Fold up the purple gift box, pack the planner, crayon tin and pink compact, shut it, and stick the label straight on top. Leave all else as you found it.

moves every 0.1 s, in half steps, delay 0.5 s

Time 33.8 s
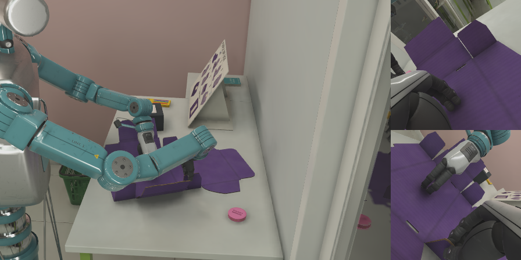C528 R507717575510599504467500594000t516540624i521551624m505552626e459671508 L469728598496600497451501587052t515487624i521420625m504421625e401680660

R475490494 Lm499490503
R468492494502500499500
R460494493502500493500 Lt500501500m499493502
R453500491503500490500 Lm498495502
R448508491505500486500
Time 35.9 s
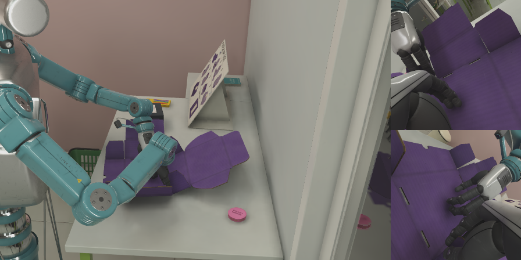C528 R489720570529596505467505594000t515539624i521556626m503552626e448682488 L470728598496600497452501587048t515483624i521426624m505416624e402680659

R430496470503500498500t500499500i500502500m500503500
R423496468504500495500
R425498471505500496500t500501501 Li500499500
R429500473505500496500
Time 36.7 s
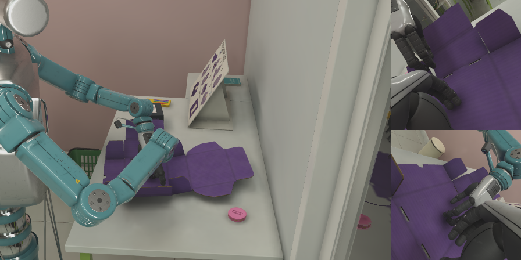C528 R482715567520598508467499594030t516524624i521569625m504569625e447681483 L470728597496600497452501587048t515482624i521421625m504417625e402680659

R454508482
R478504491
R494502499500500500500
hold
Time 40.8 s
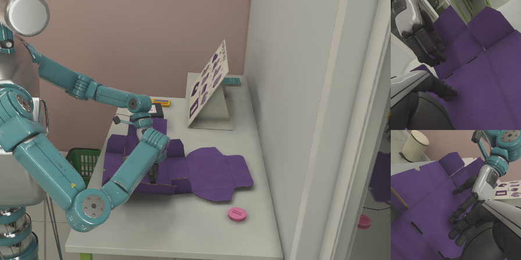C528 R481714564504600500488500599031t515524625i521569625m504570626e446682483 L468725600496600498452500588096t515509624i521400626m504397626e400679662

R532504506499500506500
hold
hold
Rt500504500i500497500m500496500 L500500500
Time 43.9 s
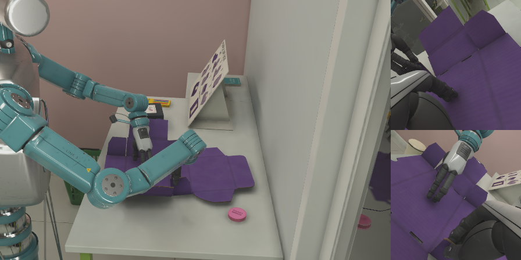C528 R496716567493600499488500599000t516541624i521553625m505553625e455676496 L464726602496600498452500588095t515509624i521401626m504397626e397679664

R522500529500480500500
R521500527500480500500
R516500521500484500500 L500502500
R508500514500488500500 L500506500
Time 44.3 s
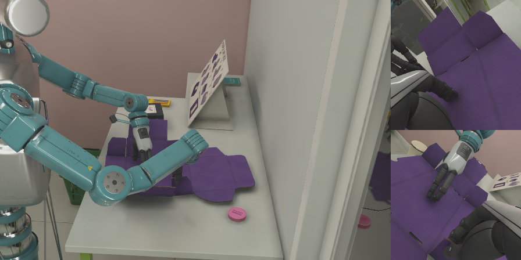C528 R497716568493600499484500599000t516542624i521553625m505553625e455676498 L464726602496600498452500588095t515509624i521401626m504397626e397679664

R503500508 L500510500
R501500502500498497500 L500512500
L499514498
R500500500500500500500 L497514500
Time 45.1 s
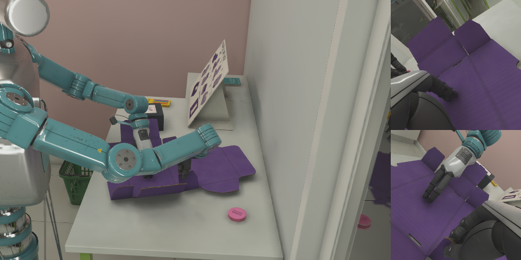C528 R502716574493600498466500594000t516542624i521553625m505553625e460668513 L465728602496600498452500588096t515509624i521401626m504397626e397680664

Lm499498501
hold
Li500495498
Li500494498m499497501
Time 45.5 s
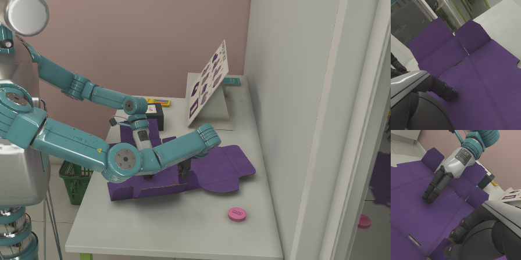C528 R502716574493600498466500594000t516542624i521553625m505553625e460668513 L465729602498600496452502588096t515510624i521401626m505398625e396680664

Li500493498
Li500495498
Lt500498500i500497499
R506502501 Lt500498501i500501500m498496502
hold
Li500501500m498496502
hold
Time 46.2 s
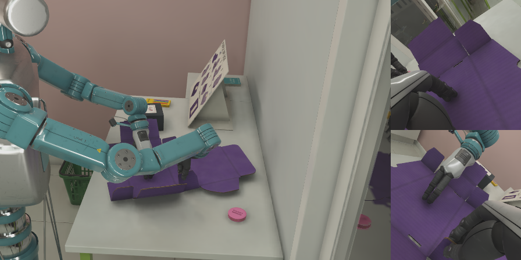C528 R502716574493600498466500594000t516542624i521553625m505553625e460668513 L465729602498600496452503588096t515510624i521397625m505398624e396681664

Lm498495501
L497524502506500508500
R500502500500504500500 Lt500498501
R495502496502510496500 Lm498495501
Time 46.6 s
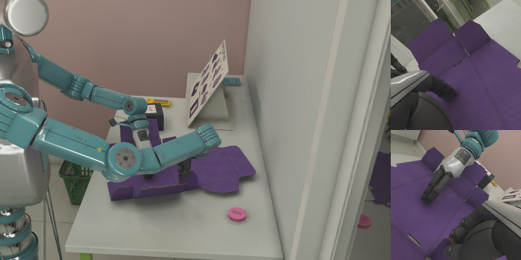C528 R503716574493600498466500594000t516542624i521553625m505553625e461667513 L465729602499600495452503588096t515510624i521397625m504398625e396681664

R488502494505510486500
R480502490508506474500
R473504488511502462500 Lm498494500
R468508484515500451500
R462512483518500444500t506537479i498477488m500485491
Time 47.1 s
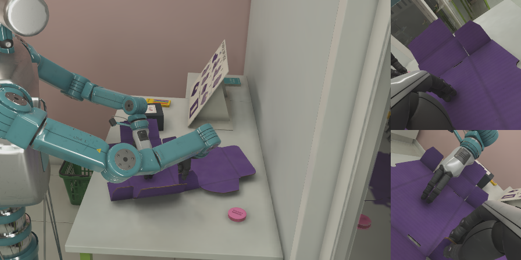C528 R502716575494600498468500595000t516542624i521553625m505553625e460668513 L465728602498600495453503588096t515510624i521397625m504397625e396681664

R460518483518500441500 L498524501
R461524485515500444500
R464526485511500452500
R469528489505498466500m503486492
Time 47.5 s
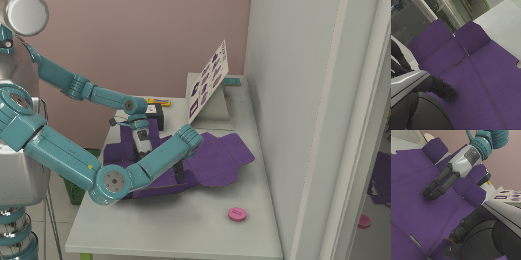C528 R499716573517598504472500596000t516542624i521553625m505553626e455676499 L465728602498600495453503588096t515509624i521397625m504397625e396681664

R473528491498498484500 Lm499494501
R477528492492500496500 Lm499493501
R481528494
R484530495492500503500
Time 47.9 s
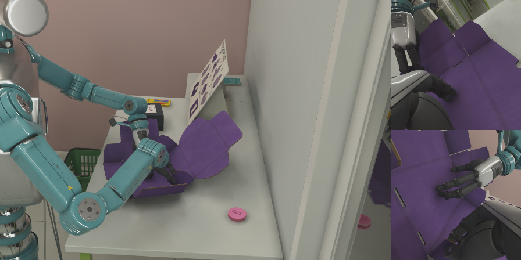C528 R492717570555582516472501596000t515542624i521553625m502553625e442685481 L465728602498600495453503588096t515509624i521397625m504397625e396681664

R487530492492500503500 Lt500499500
R491526494m504488494 Lm498493500
hold
R496516495
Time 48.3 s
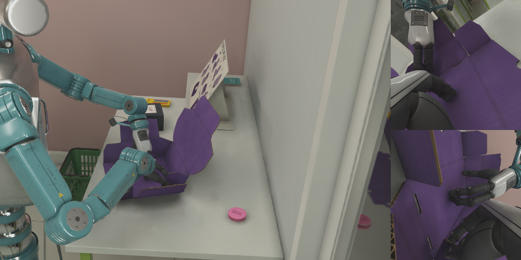C528 R487721569565574516472505596000t515542624i521553625m501553624e434689476 L465728602498600495453503588096t515509624i521397625m504397626e396681664

Rt506537478m498486493 Lt500498500
hold
Rt504530485i498482491m497488494 Lm498492499
R502504499t502510497i499494498m499496499 Lt501496500
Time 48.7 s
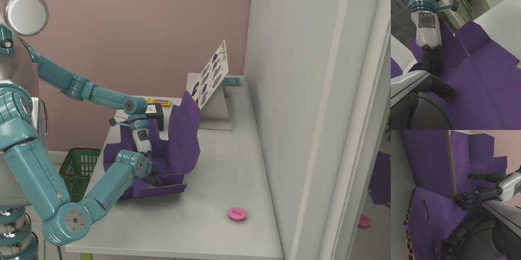C528 R485723569566574514471507596000t515541624i521553625m505552624e432690476 L465728602498600495453503588096t515509624i521397625m504397626e396681664

R503496500501502504500t500499500i500501500m501500500
R507492500504502505500t500499500m501501500 Lt501495501
R510490500504500505500t500499500i500502500m501502500 Lm499495500
R513490498502500503500t501499499i500503500m501502499 Lm499496501
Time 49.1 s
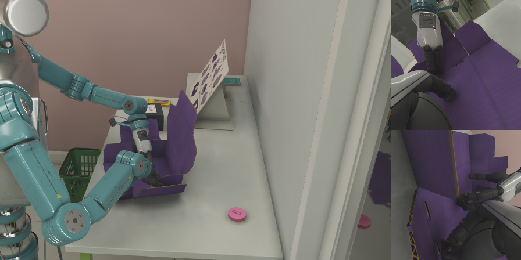C528 R485724569566574514472507596000t515541624i522553625m507553624e432690476 L465728602498600495453503588096t515509623i521397625m504397625e396681664

R510490497504500502500t501494499i500506500m500507500
R495480494t500489499i500511500m500511500 Lm499497501
R476470488504500502500t500487500i500513500m498513501
R460470483504500502500m497509500 Lt500495501
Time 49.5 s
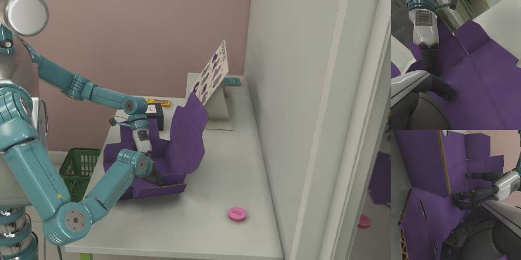C528 R486722569564575515472505596001t515538625i521554625m508554625e433690476 L465729602498600496453502588096t515509623i521397625m504394624e396681664

R450478480504500502500m497505500 Lm498497501
R441490475504500502500 Lm498498501
R434500472504500505500m499500500
R433506471502500506500
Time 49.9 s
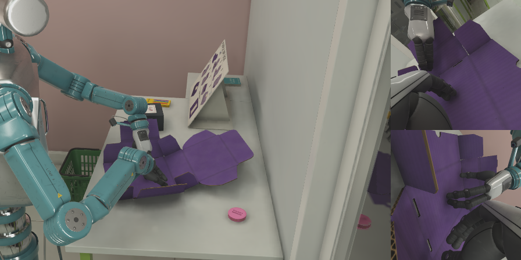C528 R485718568563576517472502596016t515531624i522562625m508562625e434688475 L465729602498600496453503588096t515509623i521397625m504395625e396681664

R435512474501500504500
R435518474499500506500 Lm499499501
R439520476500500507500
R464514485 Lm499499502
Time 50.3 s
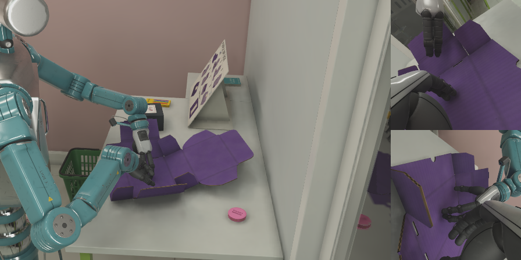C528 R474714563562576519472499596030t515525624i522569625m505569625e428687467 L465729602498600496453503588096t515509623i521397625m504395625e396681664

R489506496
Lm499499502
Rt500502500i500498500m499498500 Lm499499501
Rt500505500i500496500m499496500 Lm499499501
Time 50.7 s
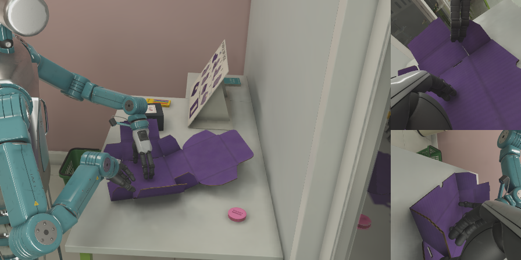C528 R459716558559578519472497596030t515524624i522569625m505569625e419686459 L465729602498600496453503588096t515509623i521397625m504395625e396681664

hold
Rt500504500i500496500m500496500
Rt500504500i500496500m500496500
Ri500496500m500496500 Lm499500501
Rt500504500i500496500m500496500
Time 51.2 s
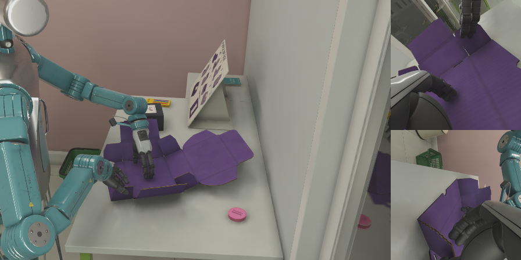C528 R456717557558579520472497596029t515524624i522569625m505569625e416685456 L465728602498600495453503588096t515509623i521397625m504396626e396681664

Rt500504500i500496500m500496500
Rt500504500i500496500m500496500
Rt500504500i500496500m500496500
Rt499504500i500496500m500496500
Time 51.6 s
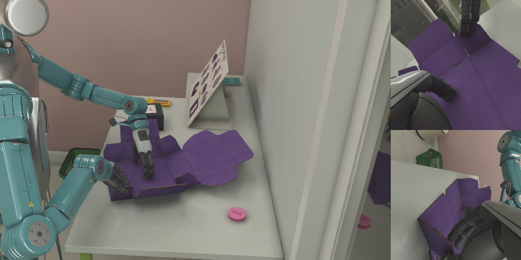C528 R456718557558579520472497596019t515530624i522564625m504564625e416685457 L465728602498600496453503588096t515508623i521397625m504396625e396681664

Rt499504500i500496500m500496500 Lm500500501
Rt500504500i500496500m500496500
Rt500504500i500495500m500496500
Rt501507497i499496498m500499499 Lm499501501
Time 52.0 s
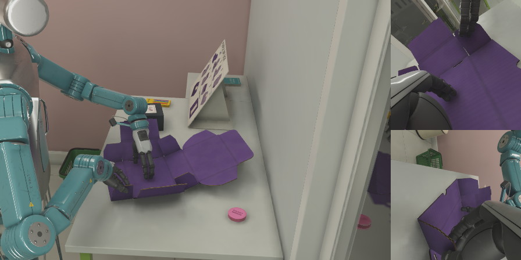C528 R456718557558579520472497596010t516534624i522559625m504559625e416685457 L465728602498600496453503588096t515509623i521397625m504396625e396681664

Rt502521491i498487494m501495497
Rt505534482i498479488m501491494
Rt505535480i498476487m501489494 Lt500496501
Ri499476487m500489494 Lm499501502
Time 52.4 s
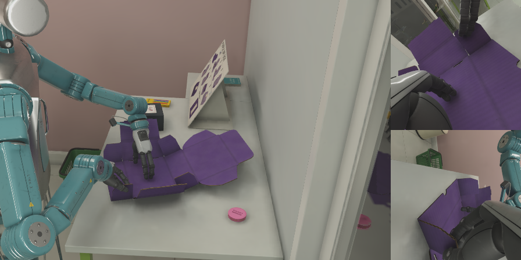C528 R456718557558579520472497596002t515538625i522555625m504554625e416685457 L465729602498600496453503588096t515509623i521397625m504396625e396681664

hold
hold
R502500499
hold
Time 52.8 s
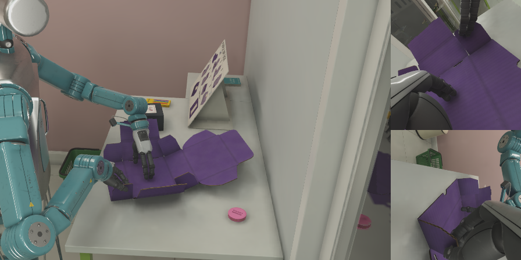C528 R456718557558579520472497596000t515541623i520554625m504553624e416685457 L465729602498600496453503588096t515509623i521397625m504396625e396681664

hold
hold
hold
hold
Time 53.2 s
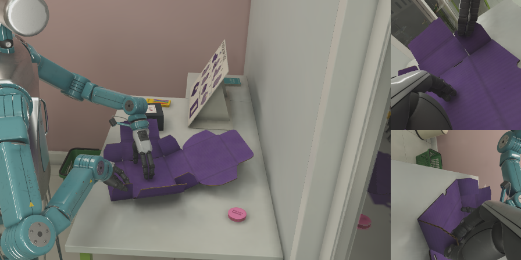C528 R456718557558579520472496596000t515541623i521554625m502552624e416685457 L465729602498600496453503588096t515508623i521397625m504396625e396681664

hold
Rt504533481
Lm499502501
R505498504
R510496510500500503500
R518494514495500514500 Lm499502502
R528492514492500529500
R538492517487500545500e575498549 Lm500502502
R544494519483498558500e584496564
R550500520479498566500e585494579
R553506520481498567500t504533482m503488494
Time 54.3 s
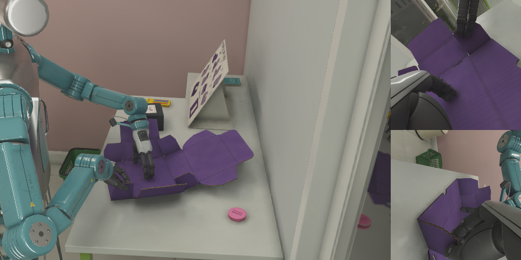C528 R456717557558579520472496596000t515541623i521554625m502552624e417685458 L465729602498600496453503588096t515508623i521397625m504396625e396681664

R549514518489498551500
R542522513499498528500 Lm501503501
R536528508506500508500
R529534505512502496500m502486492
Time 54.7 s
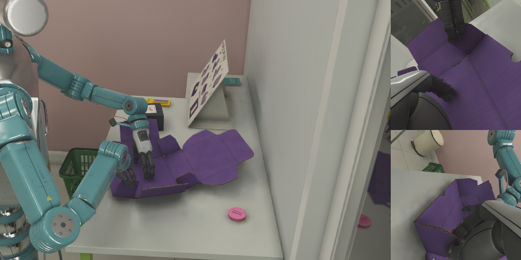C528 R462716561526596511472496596000t514541623i521553624m502553624e436684471 L465728602498600496452503588096t515507624i521397625m503396625e396680664

R525538504513502490500 Lm502504502
R520540500514502489500
R514538499513502490500
R509534498508502491500
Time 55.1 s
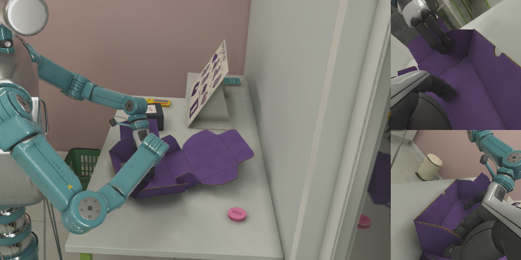C528 R470717564495600506472493596000t514542623i521553624m503554625e443684481 L465729602498600496452503588096t515507624i521397625m503396625e396680664

R504526499 Lt499497500m501505502
R502520499500500497500
hold
hold
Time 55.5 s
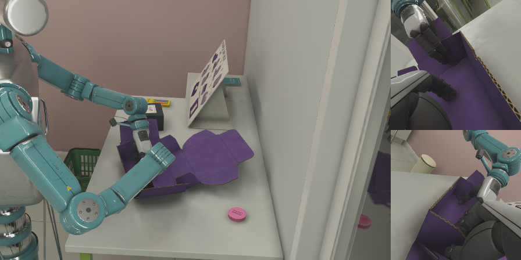C528 R474721565501599515472486595000t514542623i521553624m507554625e441686481 L465729602498600496452503588096t516507624i521397625m504396625e396680664

hold
Lm501506502
hold
Rt506532483m498485491 Lt499497501
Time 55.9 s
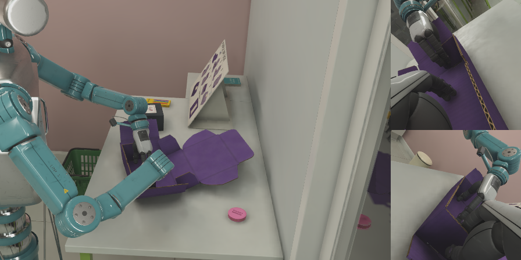C528 R476724565505598519473483595000t514542623i521553624m507554625e439687480 L465728602498600496452503588096t516507623i521397625m504395625e396680664

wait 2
L503510500505504506500t498496501
Ri498478488m497484490 L510494497505506506500t499491503i500505501m501505501
L510470497t500488501i500511501m500508500
L507444502502502503500t501489500i500514500m499509499e521470512
Rt506532482m502486491 L511432512t500494499i500511500m499510499
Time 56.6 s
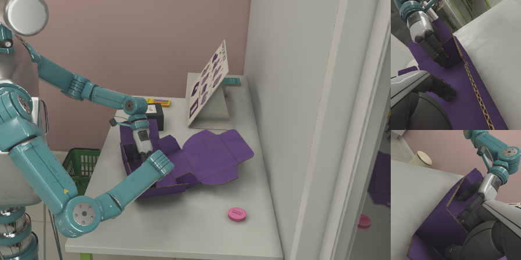C528 R476724565505598519473483595000t514542623i521553624m509554625e439687480 L465728602498600496452503588096t516507623i521397625m504396625e396680664

L520434523t500495499i500510500m500511500
Ri498479489m504488493 L527440535t500491499i500512500m500512500
L533446550501502502500t500490500i500511500m500512500
Rm503487492 L540456570501510502500t500490500i500511500m500512500
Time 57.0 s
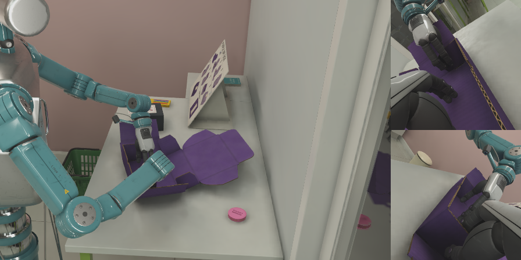C528 R476724565505598519473483595000t514541623i521553624m503553625e439687480 L467724602496600498454500589079t515497626i521405626m505403626e399679663

R496510498500500500500i498478488m499485490 L545464586503516500500t500492500i500505500m500505500
L545474596504520502500t500498500i500504500m500506500
L543486593504520502500t500497500
L535506569504516502500t500495499i500506499m500504499
